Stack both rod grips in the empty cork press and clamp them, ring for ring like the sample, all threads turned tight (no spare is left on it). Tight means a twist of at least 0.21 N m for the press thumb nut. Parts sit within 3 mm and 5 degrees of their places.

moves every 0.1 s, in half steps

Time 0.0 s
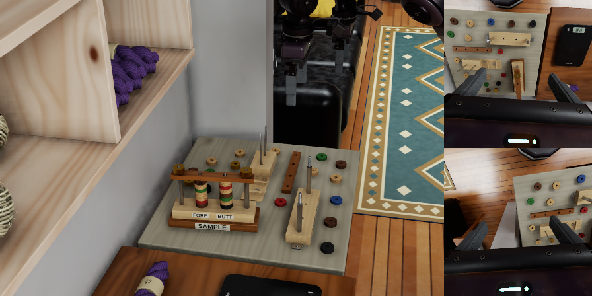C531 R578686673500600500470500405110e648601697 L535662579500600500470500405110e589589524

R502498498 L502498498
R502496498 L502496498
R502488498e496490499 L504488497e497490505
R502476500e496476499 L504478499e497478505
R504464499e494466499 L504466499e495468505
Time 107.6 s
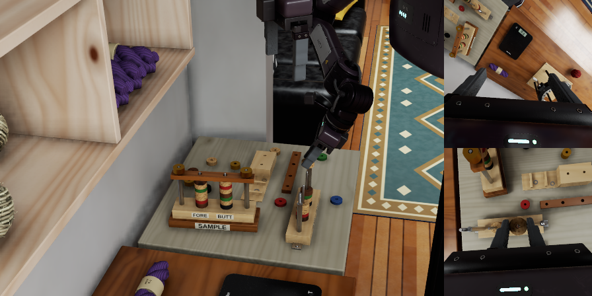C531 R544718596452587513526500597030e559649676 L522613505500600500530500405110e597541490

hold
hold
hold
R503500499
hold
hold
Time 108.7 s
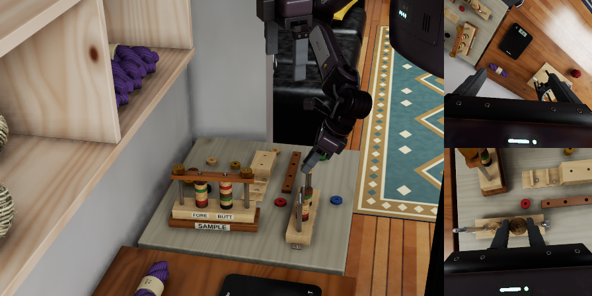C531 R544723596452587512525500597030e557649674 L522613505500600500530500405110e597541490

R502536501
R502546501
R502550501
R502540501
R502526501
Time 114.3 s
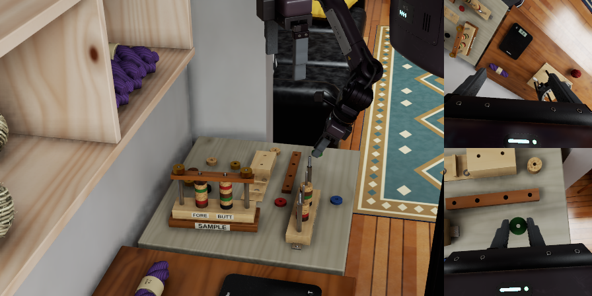C531 R557744651452587513526500597030e565631694 L522613505500600500530500405110e597541490

R454450419
R454450419
R458452421
R458452421
R456452420
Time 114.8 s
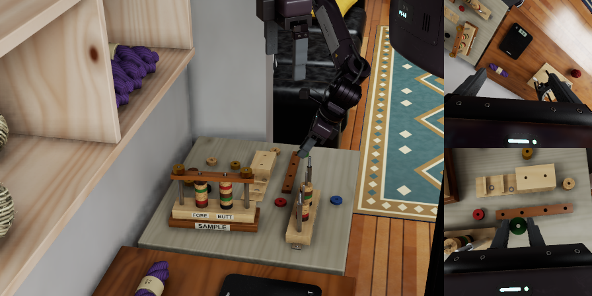C531 R544731629452587513526500597030e561631691 L522613505500600500530500405110e597541490

R457452418
R461452418
R470458413
R483466408
R496476403499498502500
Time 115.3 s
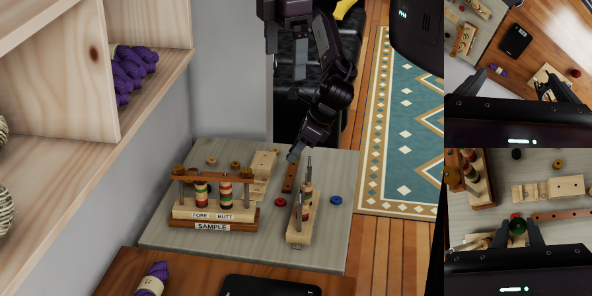C531 R536720605452587513526500597030e561642684 L522613505500600500530500405110e597541490

R507484398e464554417
R518492401
R525498411
R520498433
R516498457500500500500
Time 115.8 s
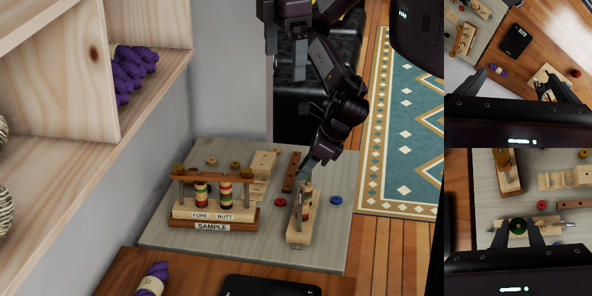C531 R540718582451587512525500597030e553654663 L522613505500600500530500405110e597541490

R511498481
R504500495
hold
hold
hold
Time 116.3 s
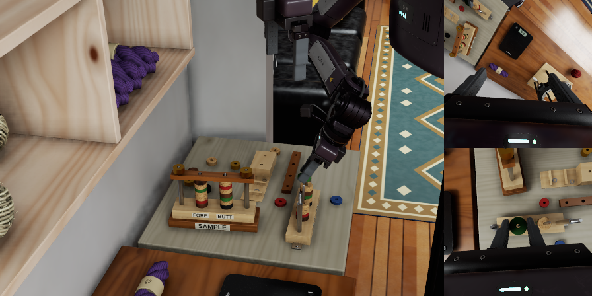C531 R540719580451587512525500597030e553655660 L522613505500600500530500405110e597541490

hold
R502508501
R502518501
R504522502
R504520502
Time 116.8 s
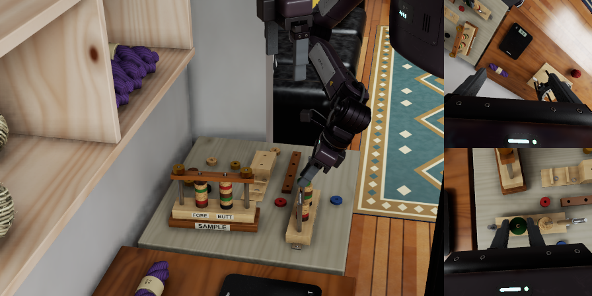C531 R540722580451587513525500597030e554655660 L522613505500600500530500405110e597541490

R502526501
R500536500
R502546501
R502550501500500500500
R502542501
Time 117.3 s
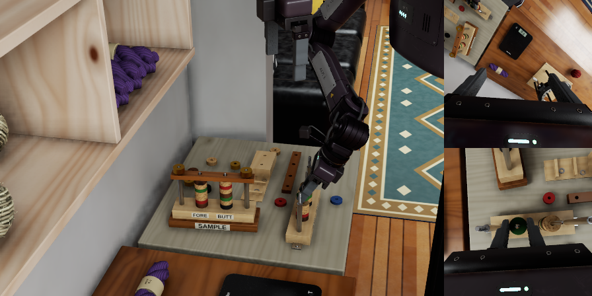C531 R540733580451586513525500597030e556658658 L522613505500600500530500405110e597541490

R503526499
R502512501
hold
hold
R502500501500500500516
hold
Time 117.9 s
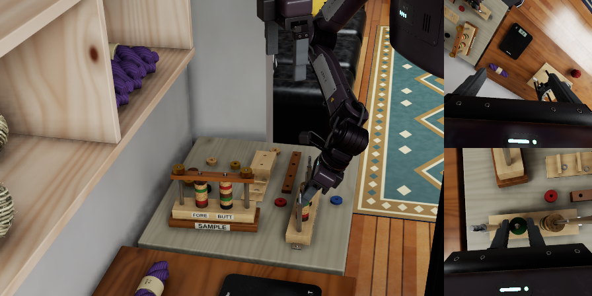C531 R540736580452587513525500597030e557659657 L522613505500600500530500405110e597541490

hold
hold
hold
R502498501
R502486501
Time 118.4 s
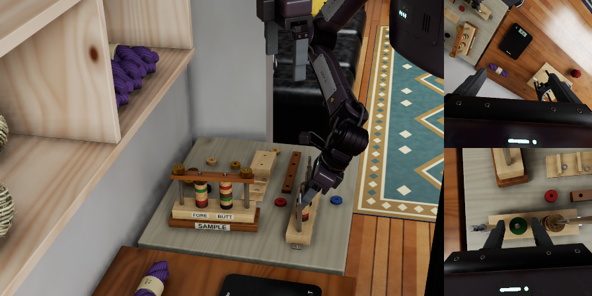C531 R540736580452587513525500597046e557659657 L522613505500600500530500405110e597541490

R502466501
R498444506
R494426513
R492432525500500496500e510488537
R486460538497500486500e556506552
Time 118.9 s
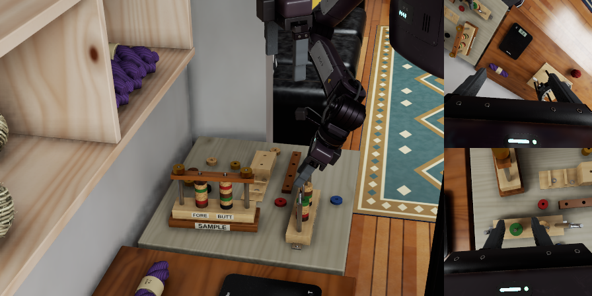C531 R538721584454588512525500597046e556655663 L522613505500600500530500405110e597541490

R484482548493500480500e600522556
R481496550493500480500e627532539
R481512549495500481500
R482526547495500481500
R482542542494500478500
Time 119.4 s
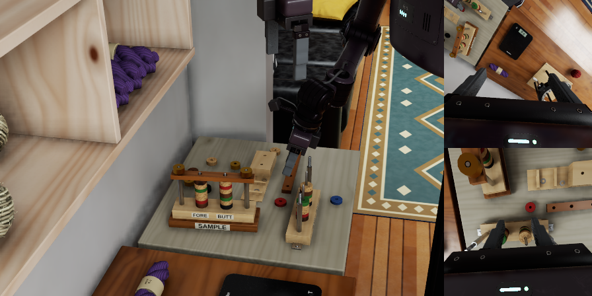C531 R532723597473596507525500597046e590664670 L522613505500600500530500405110e597541490

R484568541494502473500
R491588537495502472500
R496592531494500473500
R499578523492500477500
R500554515494500484500
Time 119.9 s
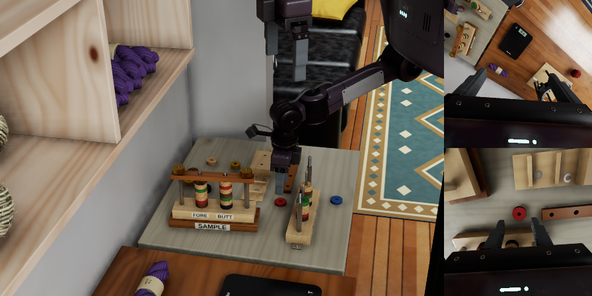C531 R529744605497600501526500597046e612671642 L522613505500600500530500405110e597541490

R501530507498500490500
R501512503
hold
R502498501
hold
hold
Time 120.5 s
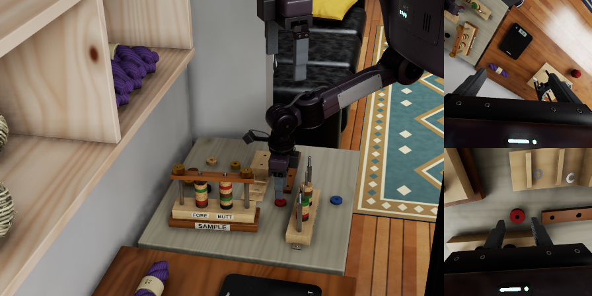C531 R529747606500600501525499597046e612672639 L522613505500600500530500405110e597541490

hold
R500498500
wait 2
R502520501498500499500
R500542500
R500542500
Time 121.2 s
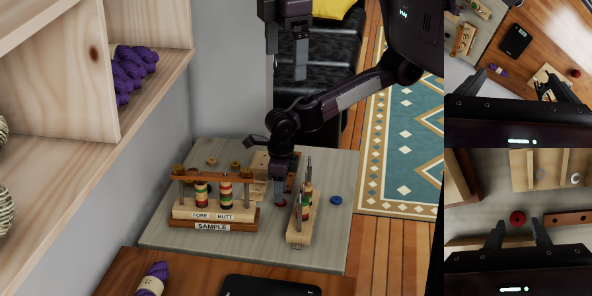C531 R529752606500600500525500597046e611672637 L522613505500600500530500405110e597541490

R500530500
R502514501
hold
hold
hold
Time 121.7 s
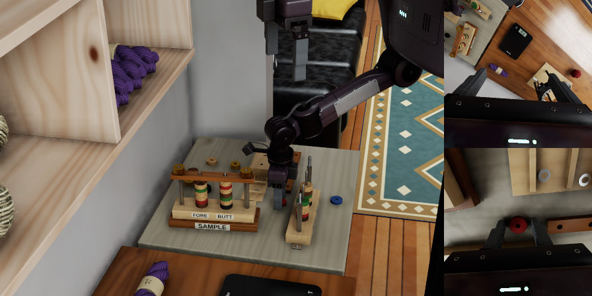C531 R529756606500600500525500597046e610672637 L522613505500600500530500405110e597541490

R503500499500500500460
R502500501500500500460
R502498501499500502460
R502498501
R502500501500500500500
hold
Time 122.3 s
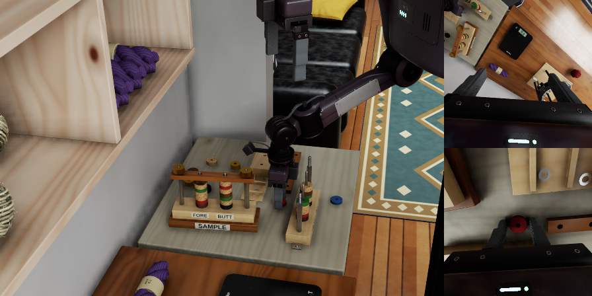C531 R529756606500600500525500597041e610672637 L522613505500600500530500405110e597541490

R502498501500500500467
hold
R502496501
R504476500
R508452497
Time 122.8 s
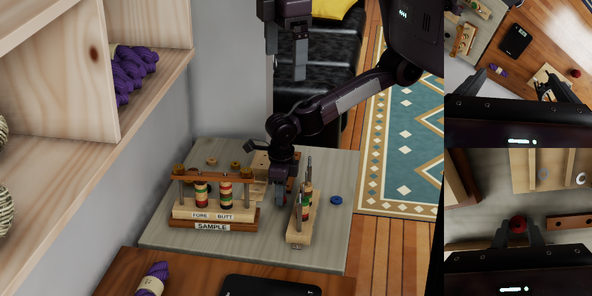C531 R529752606500600500525500597030e611672637 L522613505500600500530500405110e597541490

R513428495
R516408494
R518400494
R518400493
R533408484
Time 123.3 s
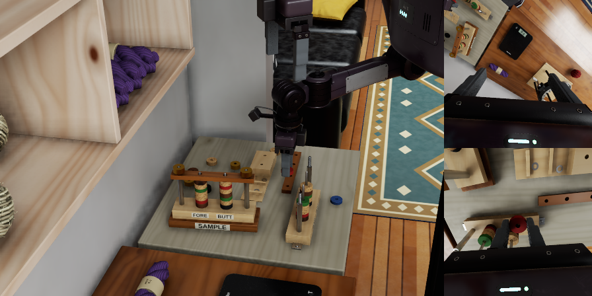C531 R534727603499600499525501597030e615670643 L522613505500600500530500405110e597541490

R550420474
R569450466
R577482463
R564500469
R544504480
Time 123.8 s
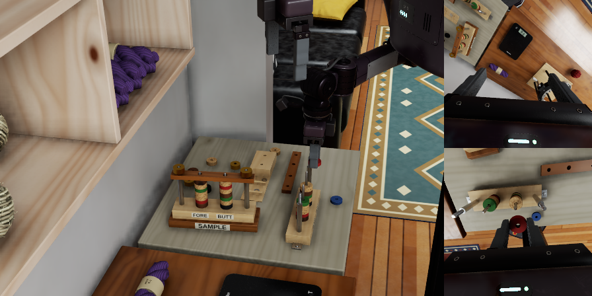C531 R551719595500600500525500597030e618667655 L522613505500600500530500405110e597541490

R522504490
hold
hold
hold
R489504504
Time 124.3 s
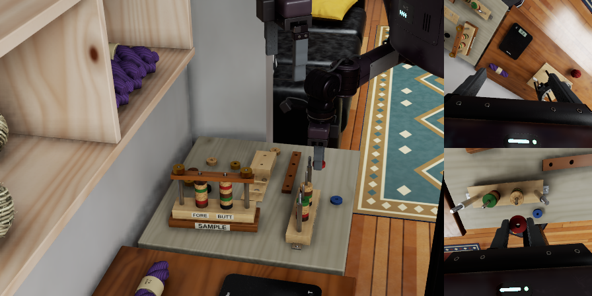C531 R552719594500600500525500597030e618666656 L522613505500600500530500405110e597541490

R473510508
R466514509
R468514508
R482514506
R497518503
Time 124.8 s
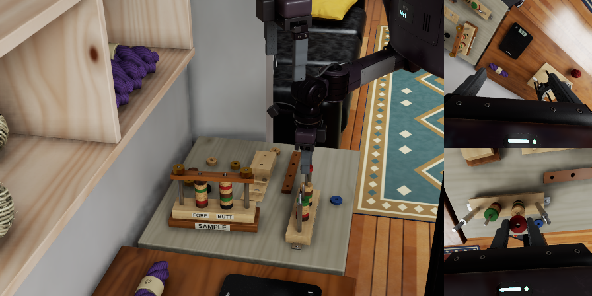C531 R544723596500600500525500597030e617668650 L521613505500600500530500405110e597541490

R504532502
R504546502
R504546502
R502536501
R499520502
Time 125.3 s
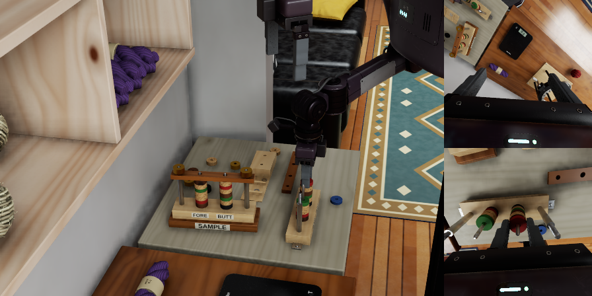C531 R545734596500600500525500597030e618668649 L522613505500600500530500405110e597541490

hold
R502498501
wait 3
R502500501500500500516
hold
hold
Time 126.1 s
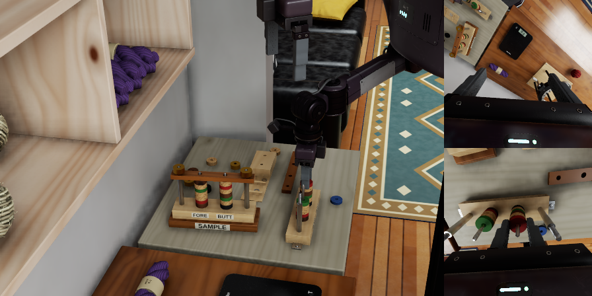C531 R545734596500600500525500597030e618668649 L522613505500600500530500405110e597541490

hold
hold
hold
hold
hold
R496490505
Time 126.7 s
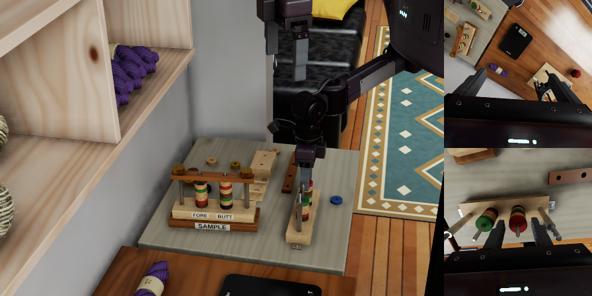C531 R545734596500600500525500597046e618668649 L522613505500600500530500405110e597541490

R487474510501500503500
R466476523501500507500
R441496542503500512500
R423512554504500515500
R416518558504500515500
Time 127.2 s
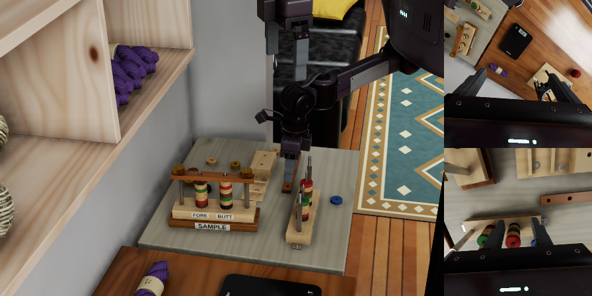C531 R535731602493600502525500597046e614669649 L522613505500600500530500405110e597541490

R415518557504500515500
R417518556504500517500e467510490
R416516558504500517500
R417516556504500517500
R416516558504500517500
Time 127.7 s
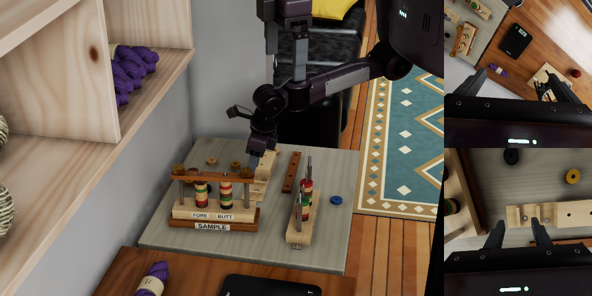C531 R509737619478597505526500597046e605672647 L522613505500600500530500405110e597541490

R420516559504500517500
R424516565504500517500
R432516573506500518500
R445516583506500518500e475498513
R460514589504500517500e486498512
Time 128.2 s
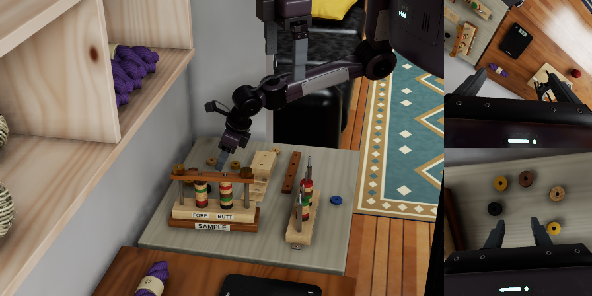C531 R488742638463593509525500597046e596672650 L521613505500600500530500405110e597541490

R470514591504500517500e490496518
R477512590504500515500e491494522
R486510574503500512500e491494520
R490506554502500510500e494496515
R496502531502500505500
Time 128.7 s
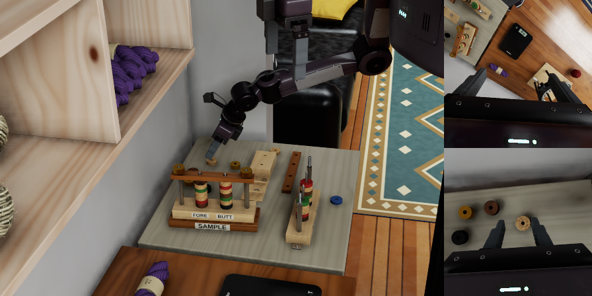C531 R482746660452587512525501597046e595671655 L522613505500600500530500405110e597541490

hold
R502498501
hold
hold
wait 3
R503496499
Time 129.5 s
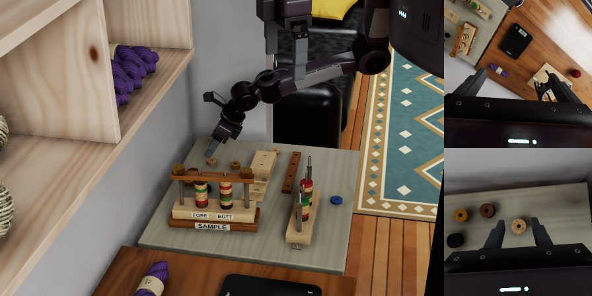C531 R481746661452587512525500597046e594671655 L522613505500600500530500405110e597541490

hold
hold
hold
R504520500
R505542498
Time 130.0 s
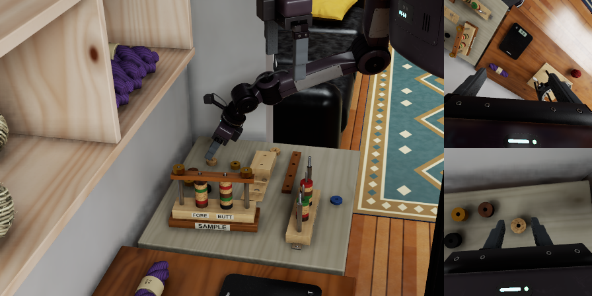C531 R482748661452587512525500597046e594671655 L522613505500600500530500405110e597541490

R503540499e479496508
R501528498e481494514
R502514501
hold
hold
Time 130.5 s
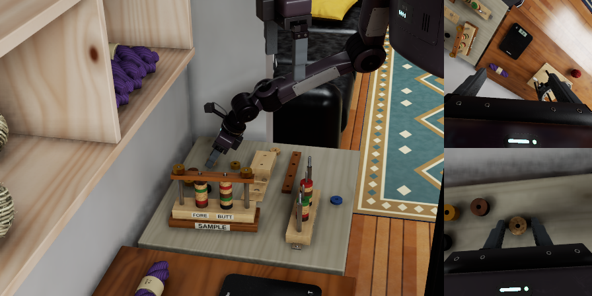C531 R481755661452587512525500597046e591670657 L522613505500600500530500405110e597541490

R503498499500500500460
R503498499500500500460
R503498499500500500460
hold
R503498499500500500468
